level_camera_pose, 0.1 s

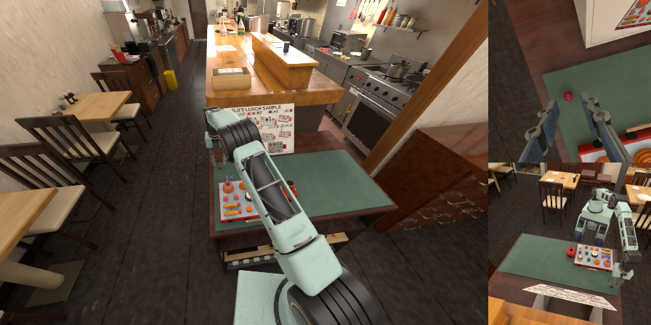R -137 634 633, 0 100 -1, 99 0 14, 38. Base. Camera 707, 0 71 70, 100 0 0
R466658408500600499599500514038 B500500500

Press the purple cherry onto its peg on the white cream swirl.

R466661408500600500599500514038
